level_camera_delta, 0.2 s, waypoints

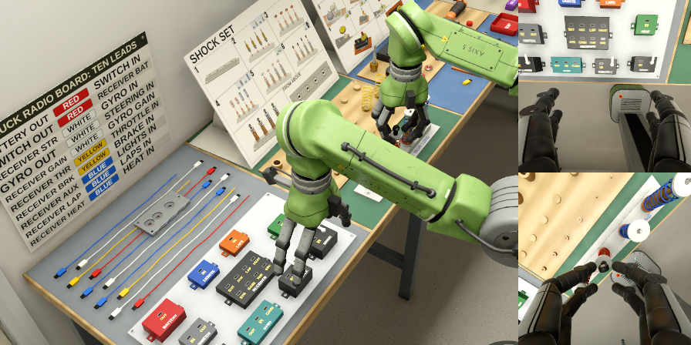R 230 800 938, 0 100 0, 100 0 9, 21, tips 18 -19 147, 18 19 147, -18 18 147, -18 -19 147. L 28 758 615, 0 100 0, 61 0 79, 126, tips 18 74 147, 18 -74 147, -18 -74 147, -18 74 147. Base. Camera 910, -6 69 72, 100 8 0

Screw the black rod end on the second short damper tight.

R509500503500438500499t500499500i500500500m500500500r500500500 L500500500500500500500 B500500500
